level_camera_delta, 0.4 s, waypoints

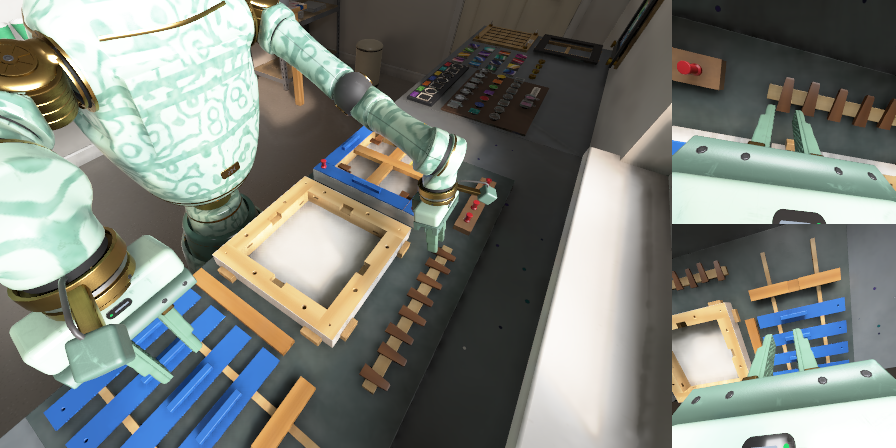R -165 327 101, 17 98 -13, -57 -1 -82, 26. L 219 510 393, 20 97 -14, -57 0 -82, 26. Base. Camera 562, 1 76 65, 100 -1 0

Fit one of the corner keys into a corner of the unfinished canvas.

R500500500 L502520500499500499500 B500500500
